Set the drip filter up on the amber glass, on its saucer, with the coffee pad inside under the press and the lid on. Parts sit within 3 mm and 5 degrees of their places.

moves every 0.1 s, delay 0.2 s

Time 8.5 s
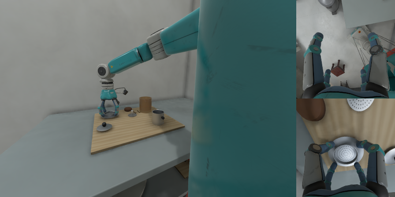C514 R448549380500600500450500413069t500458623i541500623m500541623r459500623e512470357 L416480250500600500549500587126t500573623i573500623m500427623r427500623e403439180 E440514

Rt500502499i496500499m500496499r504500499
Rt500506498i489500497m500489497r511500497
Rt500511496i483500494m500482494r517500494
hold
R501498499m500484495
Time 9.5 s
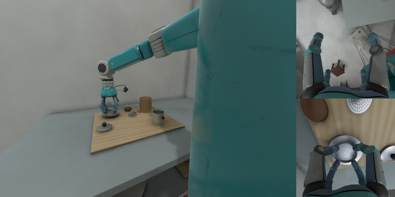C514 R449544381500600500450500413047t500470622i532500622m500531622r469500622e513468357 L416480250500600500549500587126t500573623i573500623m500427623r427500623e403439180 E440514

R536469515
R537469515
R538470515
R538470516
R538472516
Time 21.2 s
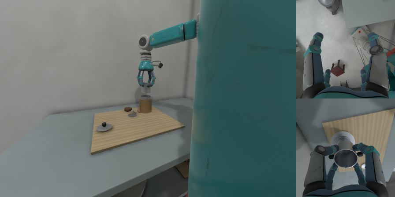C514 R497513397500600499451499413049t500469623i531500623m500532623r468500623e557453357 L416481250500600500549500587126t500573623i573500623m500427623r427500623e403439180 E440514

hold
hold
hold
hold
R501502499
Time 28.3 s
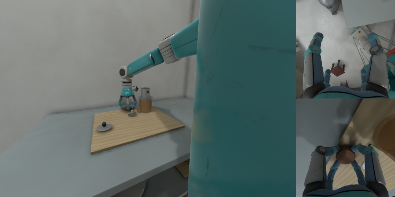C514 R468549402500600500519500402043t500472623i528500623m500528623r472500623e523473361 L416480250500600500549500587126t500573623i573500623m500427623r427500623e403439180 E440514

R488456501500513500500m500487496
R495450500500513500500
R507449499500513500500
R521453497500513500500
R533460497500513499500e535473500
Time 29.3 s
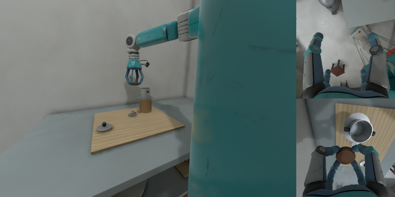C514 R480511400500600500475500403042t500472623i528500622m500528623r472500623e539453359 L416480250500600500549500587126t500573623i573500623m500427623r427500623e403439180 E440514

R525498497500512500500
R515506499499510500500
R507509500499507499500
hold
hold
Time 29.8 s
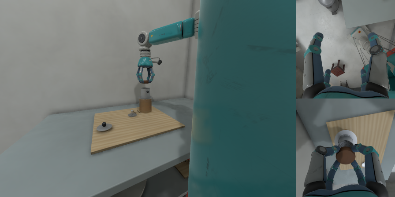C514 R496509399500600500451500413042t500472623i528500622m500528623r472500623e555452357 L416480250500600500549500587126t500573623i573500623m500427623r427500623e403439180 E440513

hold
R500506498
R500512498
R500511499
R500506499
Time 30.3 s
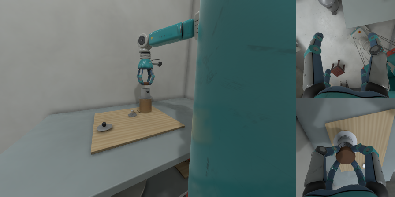C514 R496512398500600500450500413042t500472623i528500622m500528623r472500623e555452358 L416480250500600500549500587126t500573623i573500623m500427623r427500623e403439180 E440513

R500503499
R501502500
hold
hold
hold
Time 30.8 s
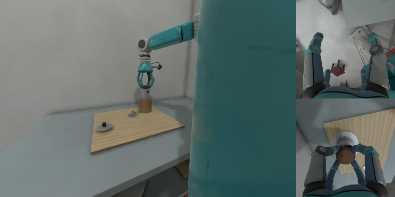C514 R496515398500600500450500413042t500472623i528500622m500528623r472500623e554453358 L416480250500600500549500587126t500573623i573500623m500427623r427500623e403439180 E440514

Rt500504499i495500499m499493498r506500498
Rt500499500i499500500m500499500r501500500
Rt500498500i501500500m500501500r498500500
Rt500497500i503500500m500503500r497500500
Rt500497500i504500500m500504500r496500500
hold
Rt500498500
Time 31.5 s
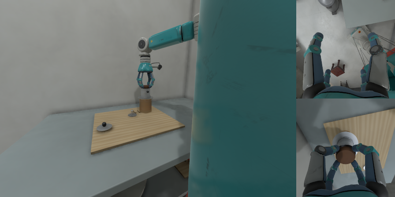C514 R496515398500600500450500413046t500470623i530500623m500530623r470500623e554453358 L416480250500600500549500587126t500573623i573500623m500427623r427500623e403439180 E440514

Rt500498500i502500500
Rm500501500r499500500
hold
Rm500501500
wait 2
R500489499t500508500i492500500m500492500r508500500
R498480497t500512500i488500500m500488500r512500500
R486483487t500512500i488500500m500488500
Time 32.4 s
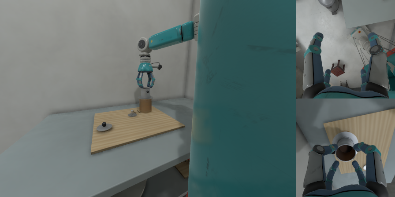C514 R496515398500600500450500413054t500466623i534500623m500534623r466500623e554453358 L416480250500600500549500587126t500573623i573500623m500427623r427500623e403439180 E440514

R474492477500501500500t500502499i496500499m500496499r504500499
R466504472500504500500t500506498i491500497m500491497r509500497
R464513470500506500500t500501500i499500500m500499500r501500500
R465522470500507500500t500505500i494500499m500494499r505500499e476502503
R470528474500508500500t500506498i492500497m500492497r508500497e476502502
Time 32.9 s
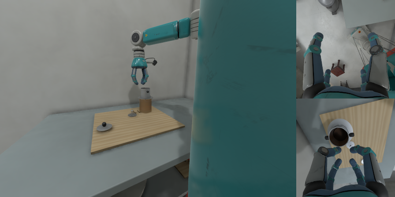C514 R486510390500600500448500415032t500477622i522500622m500523622r477500622e550452358 L416480250500600500549500587126t500573623i573500623m500427623r427500623e403439180 E440514

R479534482500508500500t500499500i500500501m500500501r500500501
R490539491500507501500t500498501i503500502
R501536499500507501500
R507529504500507500500
R508521506500505500500
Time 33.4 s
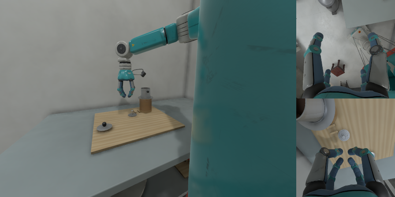C514 R472527379500600500437500423024t500481622i518500622m500518622r482500622e539455360 L416480250500600500549500587126t500573623i573500623m500427623r427500623e403439180 E440514

R507514505500503501500
R505507503
hold
hold
hold
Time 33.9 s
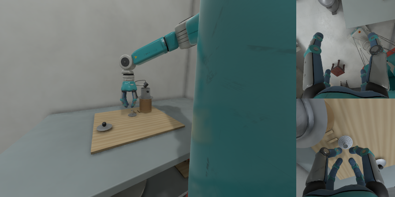C514 R475539381500600500431500428027t500480623i520500623m500520623r480500623e539459361 L416480250500600500549500587126t500573623i573500623m500427623r427500623e403439180 E440514

R502502499504494496500t500502499i496500499m500496499r503500499
R504506497507488492500t500506498i491500497m500491497r508500497
R505508497506488492500t500502500i497500499m500497499r502500499
R505509499504491494500t500504499i494500498m500494498r506500498
R505509500t500497502i504500502m500505502r497500502
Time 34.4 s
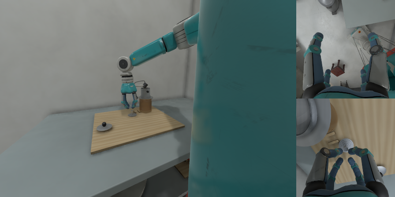C514 R476541381507600506440509421019t500483622i516500622m500516622r484500622e537459361 L416480250500600500549500587126t500573623i573500623m500427623r427500623e403439180 E440514

R504508500501499499500t500498501r497500502
R502506501m500505502
R501505501
R501502501i501500500
hold
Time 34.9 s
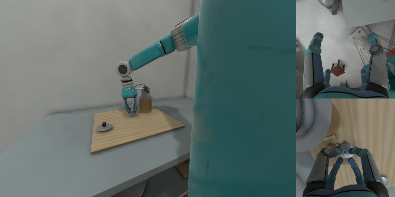C514 R478546381510599510445514418024t500481623i518500623m500519623r482500623e535461361 L416480250500600500549500587126t500573623i573500623m500427623r427500623e403439180 E440514

hold
Rt500504500i495500500m500495500r504500500
Rt500505500r505500500
Rt500505500i495500500m500494500r505500500
Rt500505500i494500500m500494500r505500500
Rt500505500i494500500m500494500r505500500
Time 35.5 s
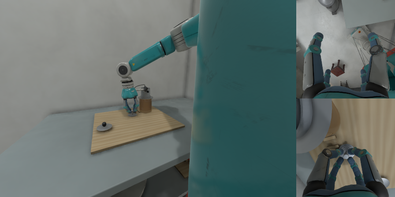C514 R478546381510599510445514418017t500485623i515500624m500515623r484500623e535461361 L416480250500600500549500587126t500573623i573500623m500427623r427500623e403439180 E440514

Rt500505500i494500500m500494500r505500500
Rt500500499i499500499m500499499
Rt500504498i493500496m500493496r506500497
Rt500508496i488500493m500488493r511500494
Rt500509495i486500492m500486492r512500492
R501497499t500507496i489500494m500489494r509500494
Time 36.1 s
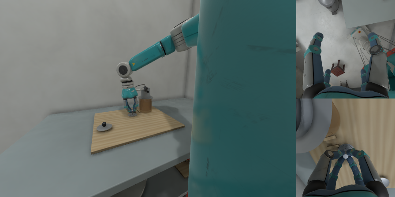C514 R478546381510599510445514418010t500488623i512500624m500512624r489500624e535461361 L416480250500600500549500587126t500573623i573500623m500427623r427500623e403439180 E440514

R501490499r509500495
R501479500500499501500
R501467500
R502457501499498500500
R504450503
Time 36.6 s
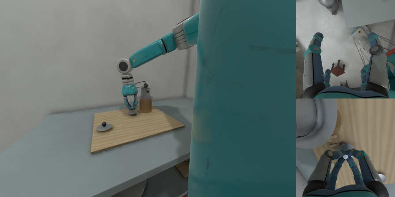C514 R478540381510599510445513417009t500489623i511500623m500511623r489500623e537460361 L416480250500600500549500587126t500573623i573500623m500427623r427500623e403439180 E440514

R507447506500499500500e513482495
R512447510500498501500e515484495
R517452514e517487495
R524462521499499500500
R527473525499498500500
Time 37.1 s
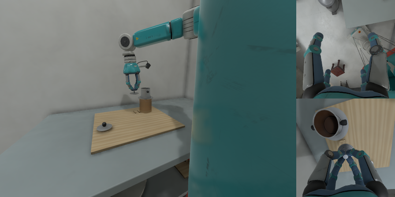C514 R482514385508599509448512416009t500489623i511500623m500511623r489500623e544451359 L416480250500600500549500587126t500573623i573500623m500427623r427500623e403439180 E440514

R526483524
R523490521500499501500
R517499515500499501500
R510506508500499500500
R504505503
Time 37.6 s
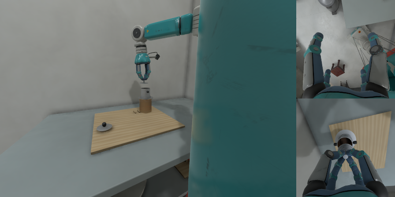C514 R494504396508599508449511415009t500489623i511500623m500511623r489500623e552450357 L416480250500600500549500587126t500573623i573500623m500427623r427500623e403439180 E440514

hold
hold
R501499499
R501500499
R500506499
R499512498
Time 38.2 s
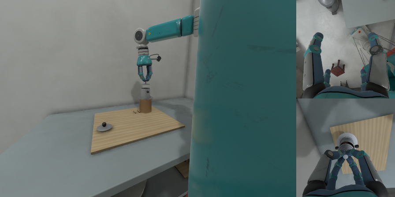C514 R496506399508599508450511414009t500489623i511500623m500511623r489500623e554450357 L416480250500600500549500587126t500573623i573500623m500427623r427500623e403439180 E440514

R500512498
R501509499
R501508500
R500508500
R500508499
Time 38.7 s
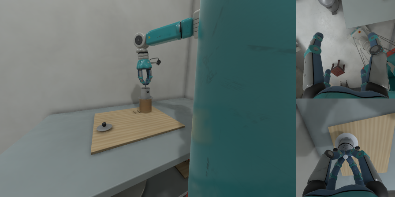C514 R496511398508599508450511414009t500489623i511500623m500511623r489500623e554451357 L416480250500600500549500587126t500573623i573500623m500427623r427500623e403439180 E440514

R501507499
R501504500
R501502500
R501501499
hold
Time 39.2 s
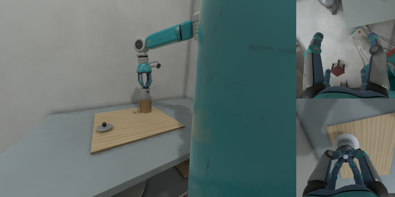C514 R496516398508599508450511414009t500489623i511500623m500511623r489500623e553453358 L416480250500600500549500587126t500573623i573500623m500427623r427500623e403439180 E440514

hold
hold
R500498500t500503499i495500498m500495498r505500498
R500497500t500499500i499500500m500499500r501500500
Rt500498500i501500500m500501500r499500500
Rt500497500i503500500m500503500r497500500
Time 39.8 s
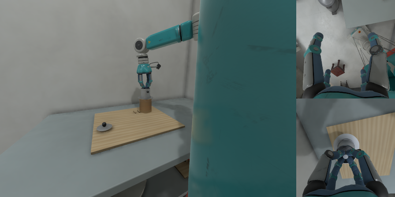C514 R496516398508599508450511414010t500488623i512500624m500512624r488500623e553453358 L416480250500600500549500587126t500573623i573500623m500427623r427500623e403439180 E440514

Rt500497499i504500499m500504499r496500499
Rt500495499i506500499m500506499r495500499
Rt500497500i504500500r496500500
R501497499t500496500i504500500m500504500r496500500
R501489499t500496500i505500500m500505500r495500500
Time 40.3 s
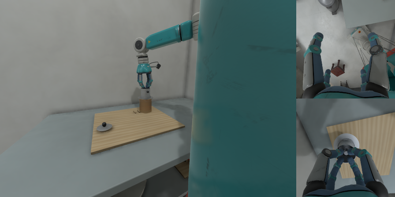C514 R496516398508599508450511414019t500483622i516500623m500516623r484500623e553453358 L416480250500600500549500587126t500573623i573500623m500427623r427500623e403439180 E440514

R498482496500500501500t500496500i504500500r496500500
R489485485499500501500
R479494472498500501500m500501500
R473505465
R471513463499500501500e485497501
